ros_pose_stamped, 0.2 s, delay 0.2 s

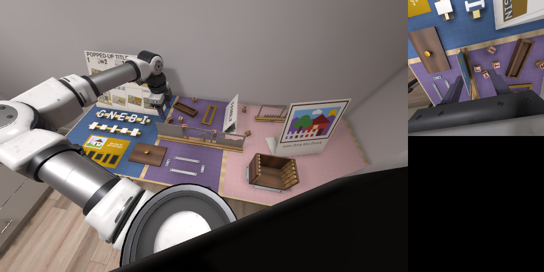R 744 -6 149, 1 -1 -100, 88 -47 1, 60. Base. Head -18 55. Camera 239 -23 622, 55 -18 -82, -32 -95 0
pose: {position: {x: 0.7440, y: -0.0057, z: 0.1491}, orientation: {x: 0.859, y: 0.513, z: 0.001, w: 0.004}}
gripper: {position: 0.0600}
base: {forward: 0.0000, left: 0.0000, turn_left: 0.000}
head: {pan: -0.323, tilt: 0.955}

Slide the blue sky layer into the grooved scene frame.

pose: {position: {x: 0.7303, y: 0.0014, z: 0.1458}, orientation: {x: 0.860, y: 0.511, z: -0.001, w: -0.002}}
gripper: {position: 0.0210}
